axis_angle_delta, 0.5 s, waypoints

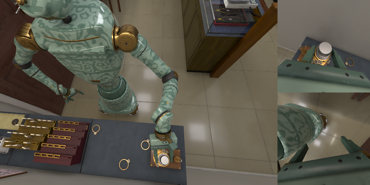R 127 -320 546, -10 23 -97, 48 -84 -25, 110. L 582 428 1007, 76 10 -64, 14 -99 0, 54. Base. Camera 539 338 1650, -40 -6 -92, -6 100 -4

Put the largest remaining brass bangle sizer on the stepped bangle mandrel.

right position: 0.0 0.0 0.0
left position: 0.0 0.1 -1.4; gripper: 4.9
base: 0.0 0.0 0.0
